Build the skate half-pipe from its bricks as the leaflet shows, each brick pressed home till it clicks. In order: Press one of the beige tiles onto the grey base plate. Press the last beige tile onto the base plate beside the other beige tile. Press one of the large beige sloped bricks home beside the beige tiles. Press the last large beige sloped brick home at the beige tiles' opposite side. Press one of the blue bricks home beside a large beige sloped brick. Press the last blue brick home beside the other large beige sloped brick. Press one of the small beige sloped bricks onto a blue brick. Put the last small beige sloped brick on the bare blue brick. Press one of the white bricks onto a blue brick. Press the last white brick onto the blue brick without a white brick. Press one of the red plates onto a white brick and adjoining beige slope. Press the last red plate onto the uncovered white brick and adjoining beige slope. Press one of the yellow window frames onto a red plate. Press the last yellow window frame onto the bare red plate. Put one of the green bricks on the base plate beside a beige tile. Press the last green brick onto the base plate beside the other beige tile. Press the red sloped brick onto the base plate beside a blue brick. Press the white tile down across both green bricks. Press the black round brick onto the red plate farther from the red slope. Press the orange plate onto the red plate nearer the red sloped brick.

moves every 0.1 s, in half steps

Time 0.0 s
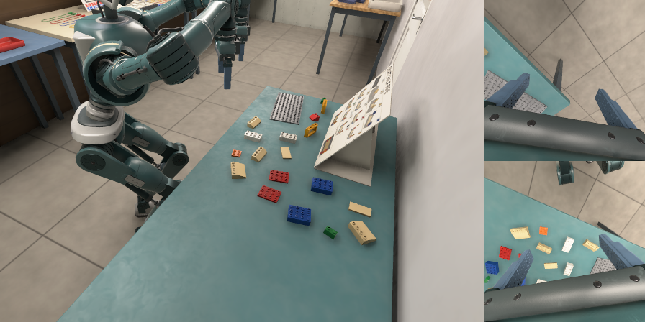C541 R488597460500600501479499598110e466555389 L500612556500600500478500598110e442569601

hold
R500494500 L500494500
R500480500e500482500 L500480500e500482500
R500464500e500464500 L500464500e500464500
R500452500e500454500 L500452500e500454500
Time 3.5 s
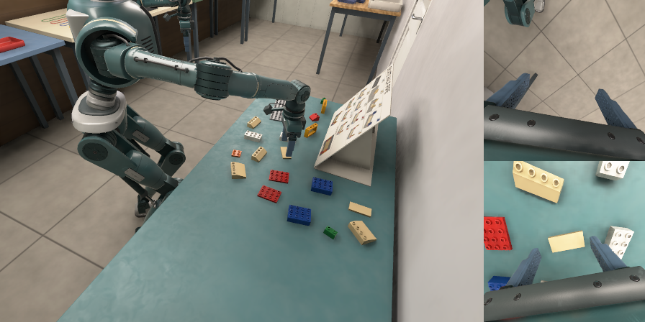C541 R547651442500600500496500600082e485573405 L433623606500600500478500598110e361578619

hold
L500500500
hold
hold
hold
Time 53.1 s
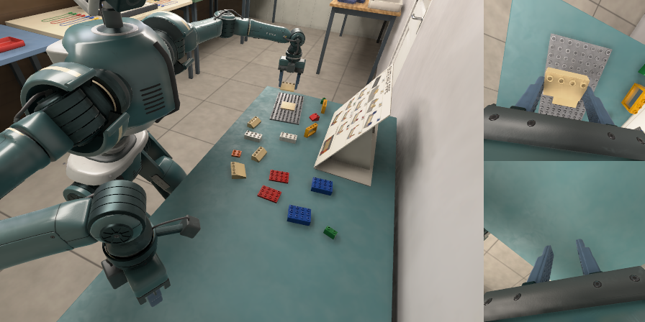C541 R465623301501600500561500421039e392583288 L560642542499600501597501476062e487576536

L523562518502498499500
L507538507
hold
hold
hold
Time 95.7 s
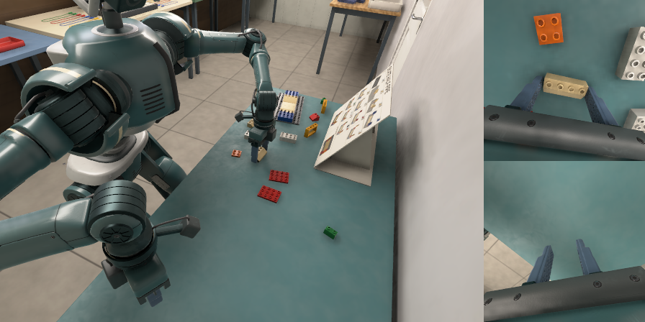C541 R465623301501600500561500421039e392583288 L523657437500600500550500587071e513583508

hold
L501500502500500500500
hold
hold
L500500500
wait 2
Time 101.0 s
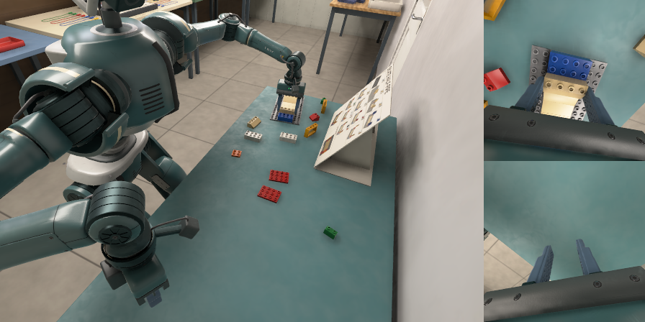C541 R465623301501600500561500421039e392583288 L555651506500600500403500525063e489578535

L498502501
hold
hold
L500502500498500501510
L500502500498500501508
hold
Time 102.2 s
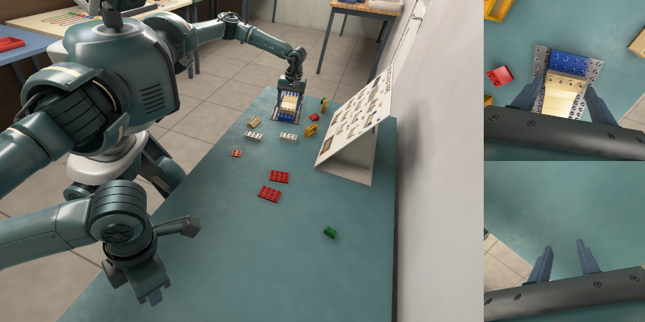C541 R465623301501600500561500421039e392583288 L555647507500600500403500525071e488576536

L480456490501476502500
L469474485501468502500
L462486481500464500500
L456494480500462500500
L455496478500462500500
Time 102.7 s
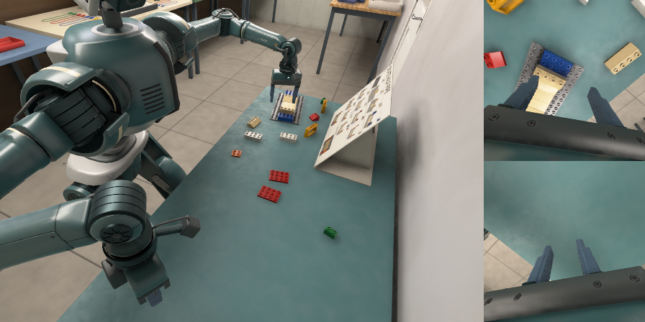C541 R465623301501600500561500421039e392583288 L548638503500600500400500499082e482575539

L455500478500462500500
L456502477500460500500
L456504477501460502500
L456506477500462503500
L455508478498462501500
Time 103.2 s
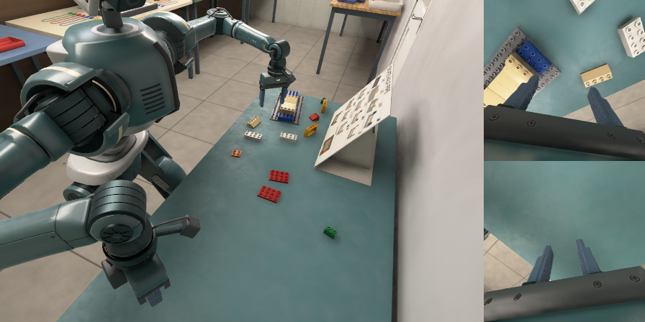C541 R465623301501600500561500421039e392583288 L535639496500600501408500461082e477575542

L456512480500462500500
L458516479500462500500
L460518479500462500500
L462522481498460501500
L464530484498460501500
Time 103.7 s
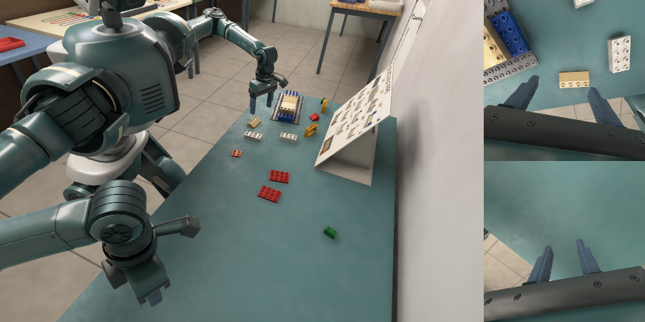C541 R465623301501600500561500421039e392583288 L524643490500600500427500431082e473575543

L473536487500462500500
L480538490500466500500
L491526494500478500500
hold
hold
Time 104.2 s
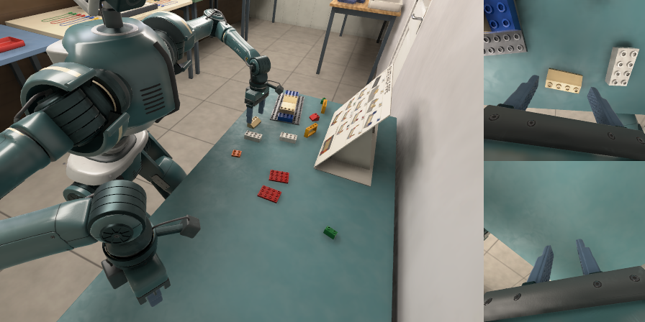C541 R465623301501600500561500421039e392583288 L520650488500600501446500416082e473577543

hold
L498518501500500503500
L497536502500498503488
L498540501501498502500e515500497
L501530502
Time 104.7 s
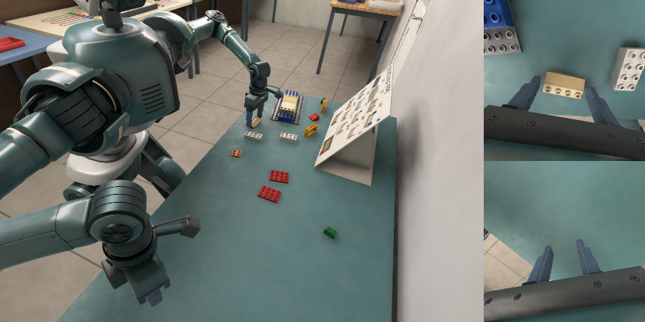C541 R465623301501600500561500421039e392583288 L519656489498600501447500415071e475577543

hold
L498506501
hold
L500500500500500500485
hold
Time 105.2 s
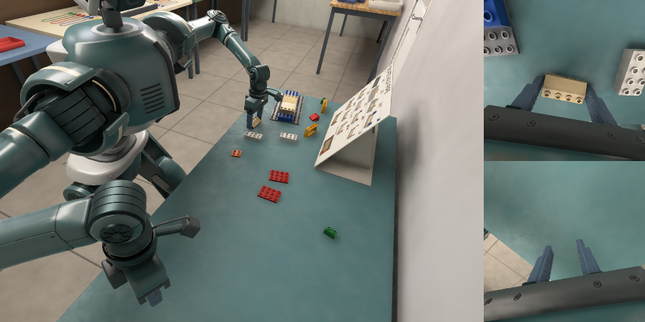C541 R465623301501600500561500421039e392583288 L519658489499600501447500415070e475577542

hold
hold
hold
hold
L505472506500508500500
L511444515500518500500
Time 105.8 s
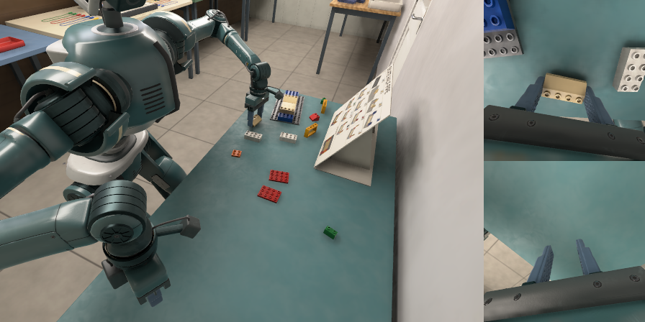C541 R465623301501600500561500421039e392583288 L520654490499600501444500417063e475577543

L524440530500528500500
L537454545500534500500
L547468555500536500500
L549476558500536500500
L549482561500536500500
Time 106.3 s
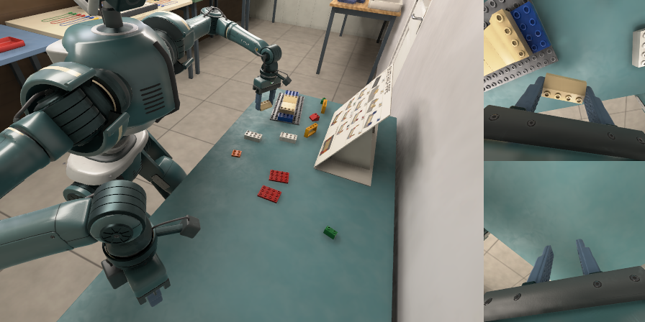C541 R465623301501600500561500421039e392583288 L530643502499600501421499439063e471575544

L551486560500536500500
L551490560500538500500
L551492560502538499500
L550494562502536499500
L550496562502536499500
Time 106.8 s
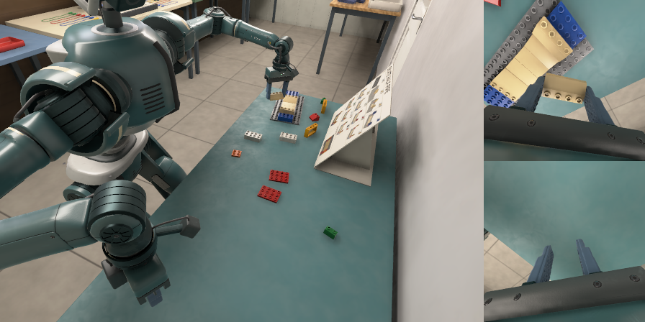C541 R465623301501600500561500421039e392583288 L544641519499600501405499468063e474575543

L552500561500538500500
L552502561502538499500
L552504561502536499500
L552508561502536499500e538498480
L551512560502536499500e542498477
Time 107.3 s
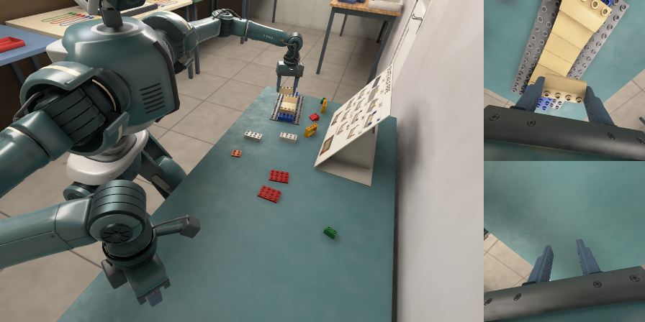C541 R465622301501600500561500421039e392583288 L557642536499600501400499501063e483575539

L549516558500536497500
L541526549502534499500
L531530539502528499500
L516522523502518499500
hold
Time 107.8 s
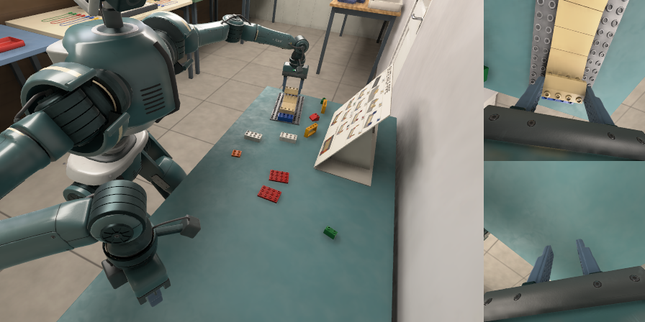C541 R465623301501600500561500421039e392583288 L564648546500600502403499524063e492578532

hold
hold
L502506496
L504512495
L504514495
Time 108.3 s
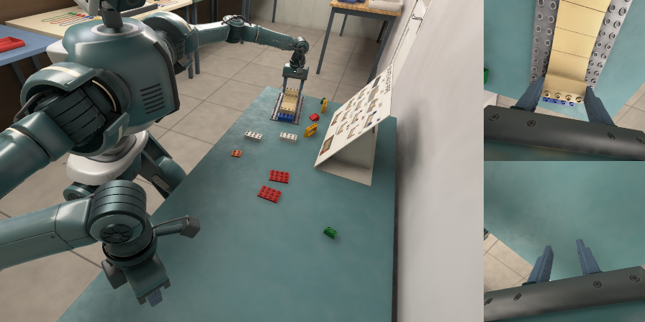C541 R465623301501600500561500421039e392583288 L565649545500600502403500525063e493578532

L502512499
L500516500
L500522500
L500530500
L500534500498500501500
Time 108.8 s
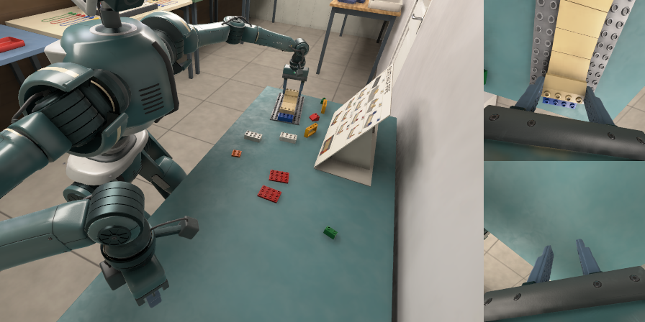C541 R465623300501600500561500421039e392583288 L565650545500600502403500525063e494579531

L500536500
L500532500
L498520501
L498508501
L500506500
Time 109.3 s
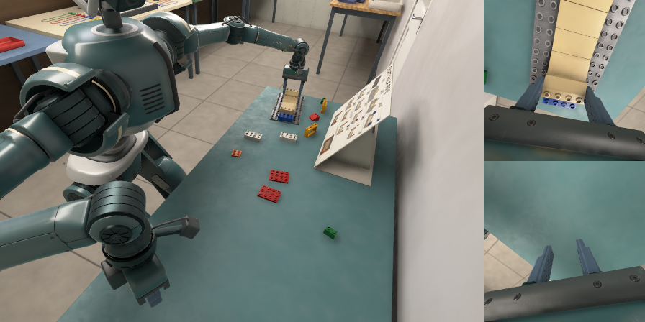C541 R465623301501600500561500421039e392583288 L565650545500600501403500525063e493579531

hold
L500506500
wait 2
L500502500
L500498500
L498496501503500500500
L498498501504498499500
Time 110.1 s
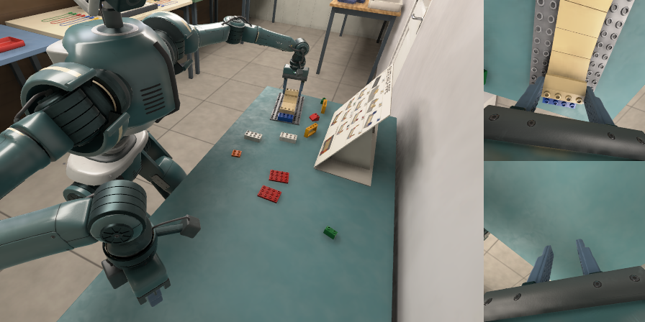C541 R465623301501600500561500421039e392583288 L565650545500600503403499525063e493579532

L498502501
L500508500
L500516500
L500522500
L500528500
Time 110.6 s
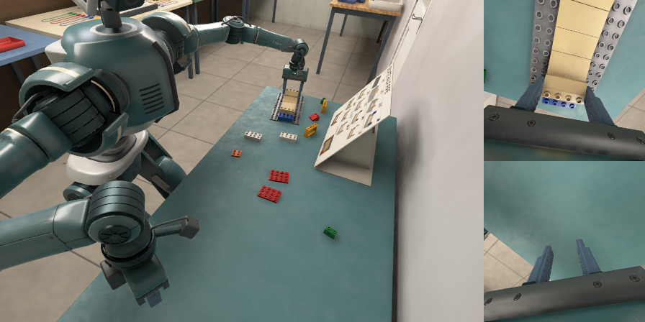C541 R465623300501600500561500421039e392583288 L565651545501600503403500524063e493579532

L500532500
L500530500
L500526500
L500516500
L500504500
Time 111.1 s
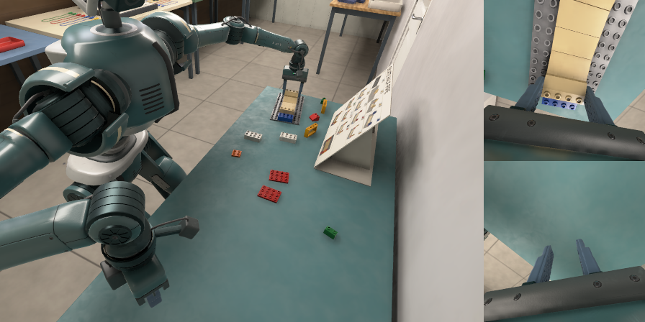C541 R465623301501600500561500421039e392583288 L565651545501600503403500524063e493579531

L500502500
hold
hold
L500500500501500502510
L500500500501500502508
hold
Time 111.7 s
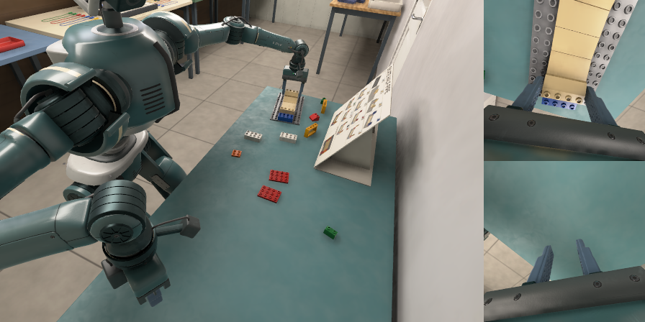C541 R465623301501600500561500421039e392583288 L565651545500600504403499524071e493579532

hold
hold
hold
L500472500
L499444498500500500511
L496440488
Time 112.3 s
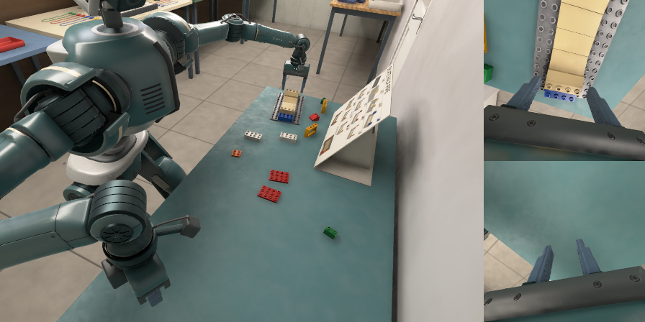C541 R465623301501600500561500421039e392583288 L565644545500600504403499524081e492577532

L493456470
L492472444500502500500
L487484421
L484490406498502501500
L482494400e498492504
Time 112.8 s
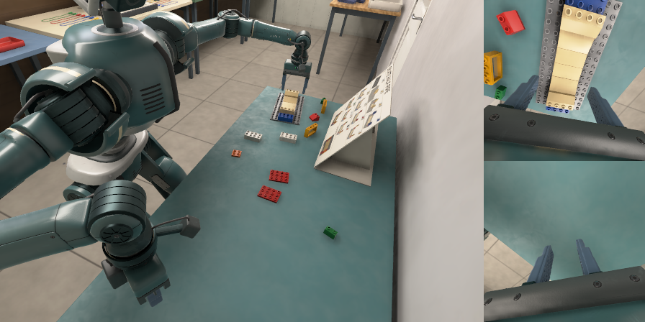C541 R465623301501600500561500421039e392583288 L562638526500600504403499525082e489575535

L481498398497502500500e504492499
L482500397497502500500e511496495
L481504398497502502500e517500490
L482506397497502502500e523500484
L482508397e525500480
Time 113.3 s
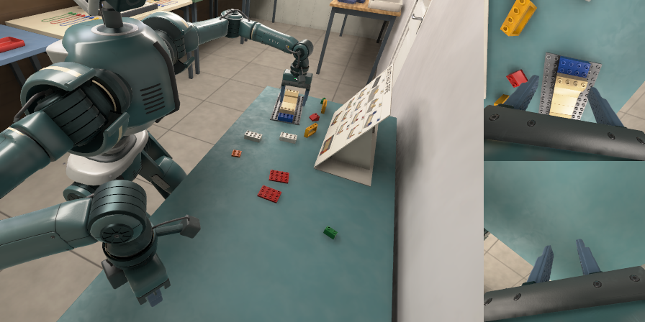C541 R465623301501600500561500421039e392583288 L558639499500600502404499527082e492574533

L482510400498502501500e530502476
L482514400498504501500e532504472
L482518400e535504467
L483524401497502500500
L483532409497502500500
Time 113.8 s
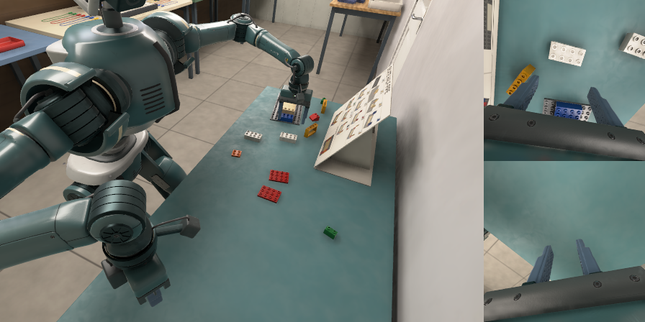C541 R465623301501600500561500421039e392583288 L554644472500600501404500529082e501575525

L487538431
L492540454498502501500
L498526480
hold
L500500500
hold
